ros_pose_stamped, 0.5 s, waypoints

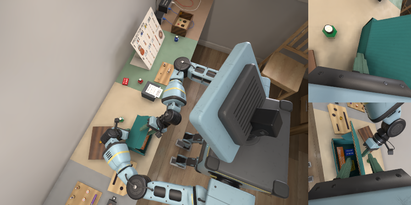R 409 82 231, 54 44 -72, 79 1 61, 49. L 537 95 77, -23 -47 -86, -96 -2 27, 0. Base. Camera 324 228 1098, 11 -36 -93, -93 -37 3
right_pose: {position: {x: 0.4093, y: 0.0816, z: 0.2311}, orientation: {x: 0.597, y: 0.708, z: 0.369, w: 0.072}}
right_gripper: {position: 0.0495}
left_pose: {position: {x: 0.5374, y: 0.0953, z: 0.0767}, orientation: {x: 0.710, y: -0.650, z: 0.077, w: 0.258}}
left_gripper: {position: 0.0000}
base: {forward: 0.0000, left: 0.0000, turn_left: 0.000}

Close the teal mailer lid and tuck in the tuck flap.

right_pose: {position: {x: 0.4094, y: 0.0819, z: 0.2308}, orientation: {x: 0.597, y: 0.708, z: 0.370, w: 0.072}}
right_gripper: {position: 0.0095}
left_pose: {position: {x: 0.5370, y: 0.0949, z: 0.0767}, orientation: {x: 0.710, y: -0.650, z: 0.077, w: 0.258}}
base: {forward: 0.0001, left: 0.0000, turn_left: 0.000}
